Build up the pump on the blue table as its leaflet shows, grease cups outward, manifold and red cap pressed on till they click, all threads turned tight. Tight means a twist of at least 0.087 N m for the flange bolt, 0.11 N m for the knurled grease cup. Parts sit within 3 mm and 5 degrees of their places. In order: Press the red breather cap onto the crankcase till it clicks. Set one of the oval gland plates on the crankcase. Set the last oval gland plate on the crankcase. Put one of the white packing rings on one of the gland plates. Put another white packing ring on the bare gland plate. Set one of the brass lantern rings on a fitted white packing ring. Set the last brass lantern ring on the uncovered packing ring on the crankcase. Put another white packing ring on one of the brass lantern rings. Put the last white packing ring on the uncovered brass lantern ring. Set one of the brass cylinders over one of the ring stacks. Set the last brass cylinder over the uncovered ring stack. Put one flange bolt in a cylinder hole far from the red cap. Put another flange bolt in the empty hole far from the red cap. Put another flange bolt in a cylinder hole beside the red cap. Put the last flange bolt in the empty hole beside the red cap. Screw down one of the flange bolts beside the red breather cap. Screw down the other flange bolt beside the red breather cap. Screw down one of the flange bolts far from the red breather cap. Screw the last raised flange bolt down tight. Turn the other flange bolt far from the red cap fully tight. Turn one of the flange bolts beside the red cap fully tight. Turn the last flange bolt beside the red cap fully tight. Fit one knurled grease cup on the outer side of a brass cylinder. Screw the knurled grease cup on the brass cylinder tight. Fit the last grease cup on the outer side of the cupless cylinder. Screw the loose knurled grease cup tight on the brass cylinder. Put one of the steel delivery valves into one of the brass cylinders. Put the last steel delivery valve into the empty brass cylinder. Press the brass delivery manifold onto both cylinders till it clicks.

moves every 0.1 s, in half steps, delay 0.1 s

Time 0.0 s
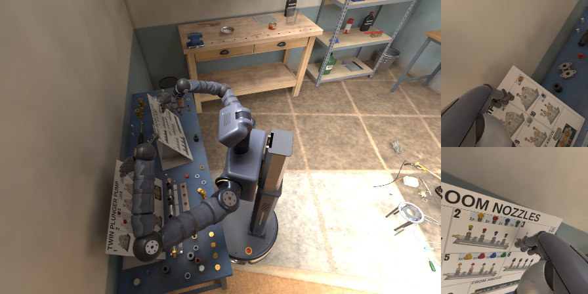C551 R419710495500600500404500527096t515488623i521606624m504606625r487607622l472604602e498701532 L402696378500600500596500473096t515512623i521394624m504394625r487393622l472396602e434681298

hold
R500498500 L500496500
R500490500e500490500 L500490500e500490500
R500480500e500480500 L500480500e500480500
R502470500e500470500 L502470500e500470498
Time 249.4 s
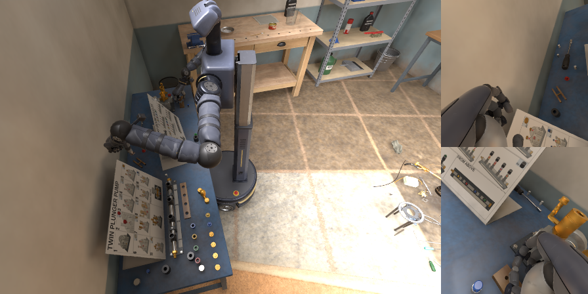C551 R415754574508598480424493435000t518536606i519556607m507545562r490543556l478542551e486671639 L389676394500600500585500448023t517479606i516427608m506456574r490460566l479461560e483650365

R488416502500490498500
R471400508500480498500
R451394512500466500500
R432396516500452500500
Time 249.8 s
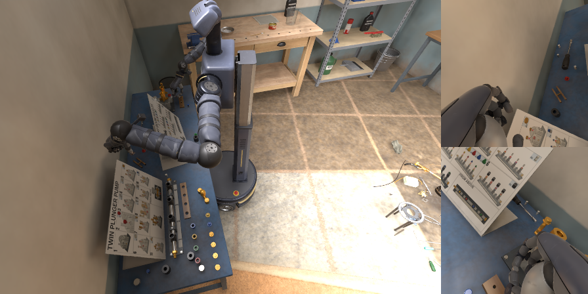C551 R411736575511598481431494428000t518536606i519556607m507545562r490543556l478542551e483664641 L390676394500600500585500448023t517479606i516427608m506456574r490460566l479461560e483650365

R416404519500442498500
R402422520500436498500
R390444521500430500500
R388472519500428500500
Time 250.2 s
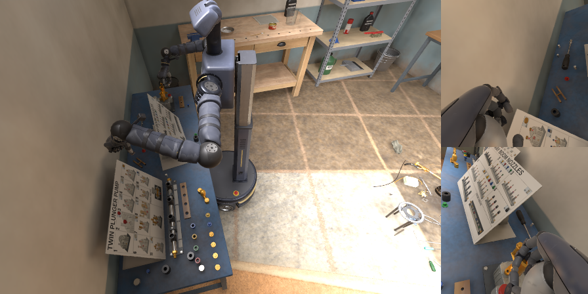C551 R393717580517598487468493406000t518536606i519556607m507545562r490543556l478542551e459681631 L390676394500600500585500448023t517479606i516427608m506456574r490460566l479461560e483650365

R397506515502434498500
R417534513502446498500
R457560511502464500500
R494576509502482502500
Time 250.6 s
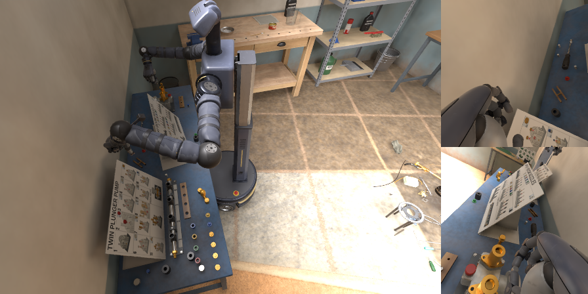C551 R374719583522597494510492401000t518536606i519556607m507545562r490543556l478542551e433682614 L389676394500600500585500448023t517479606i516427608m506456574r490460566l479461560e483650365

R514576507
R515562505
R511544502e509510502
R506530501
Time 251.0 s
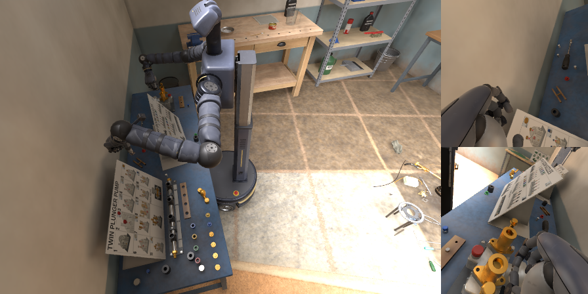C551 R376734585522598496515493401000t518536606i519556607m507545562r490543556l478542551e435686613 L390676394500600500585500448023t517479606i516427608m506456574r490460566l479461560e483650365

hold
hold
R500500502
hold
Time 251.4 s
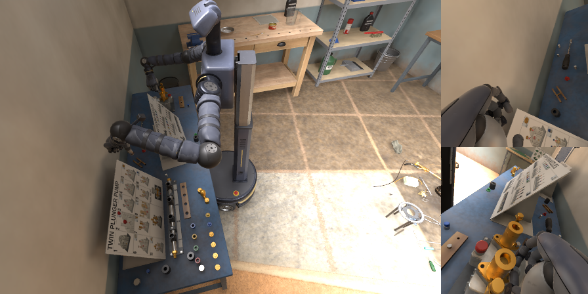C551 R376736585522598497515493401000t518536606i519556607m507545562r490543556l478542551e436686613 L389676394500600500585500448023t517479606i516427608m506456574r490460566l479461560e483650365

R500502500t501507497i501493497
R500510500t501508496i501492496
R500516502t501509496i501491495
R500516502
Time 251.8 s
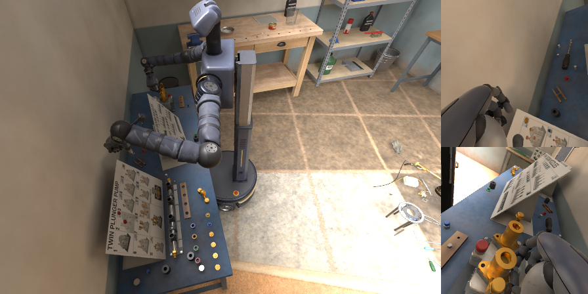C551 R376738585522598497515493401000t518536606i519556608m507545562r490543556l478542551e436686613 L389676394500600500585500448023t517479606i516427608m506456574r490460566l479461560e483650365

R498510500
R500506500
R500504500
hold
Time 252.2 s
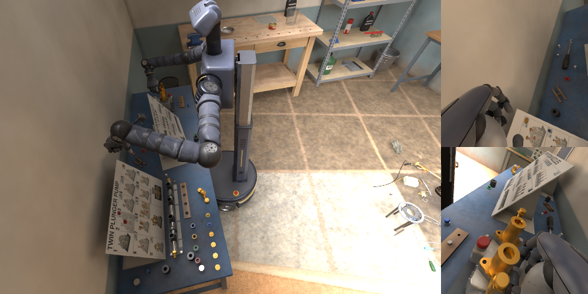C551 R376740585522598497515493401000t518536606i519556608m507545562r490543556l478542551e435687612 L389676394500600500585500448023t517479606i516427608m506456574r490460566l479461560e483650365

hold
hold
R500504500
R500506500
R502508500
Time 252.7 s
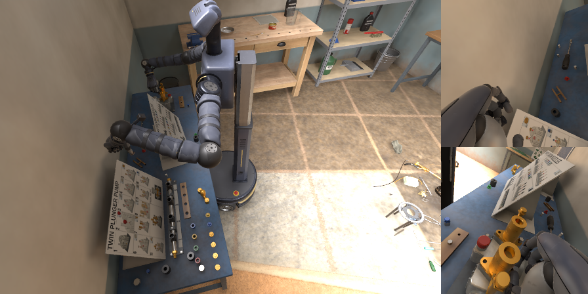C551 R376741585522598497515493401000t518536606i519556608m507545562r490543556l478542551e435687612 L389676394500600500585500448023t517479606i516427608m506456574r490460566l479461560e483650365

R502506500
hold
hold
hold
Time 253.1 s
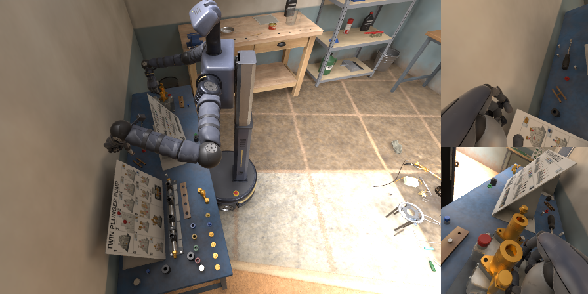C551 R376742585522598497515493401000t517535606i519556608m507545562r490543556l478542551e435687612 L389676394500600500585500448023t517479606i516427608m506456574r490460566l479461560e483650365

Rt501504498i501495498
Rt501500500i500499500
Rt500498500i500501500
Rt500497500i500503499
Rt500497500i500504499
Rt500495500i499507500m500499503r500499502l500499501
Rt500498500m500499507r501496503l501498505
